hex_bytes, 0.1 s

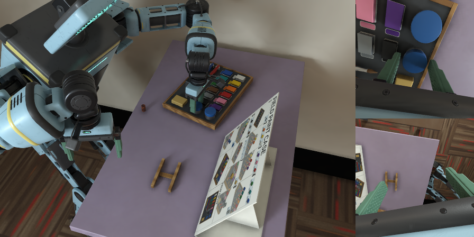R -214 736 600, -1 100 0, -100 -1 -7, 110. L 66 1007 1062, -1 100 1, -49 0 -87, 53. Base. Camera 1060, -1 71 70, 100 1 0

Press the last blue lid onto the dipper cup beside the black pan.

8008008008008008000007A17FA72B800800800520800800800
